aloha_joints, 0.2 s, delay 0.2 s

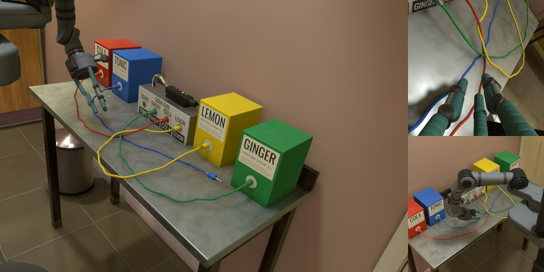R joints -11 -42 77 90 163 -68 99, 453 109 76, 5 -74 -67, 5 -67 74, 29. Torso joints 909. Camera -81 -893 605, 65 59 -47, 72 -68 15
[-0.192, -0.735, 1.350, 1.575, 2.852, -1.178, 1.720, 0.22, 0.909]

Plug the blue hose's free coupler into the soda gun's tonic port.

[-0.215, -0.705, 1.350, 1.600, 2.821, -1.149, 1.730, 0.24, 0.906]
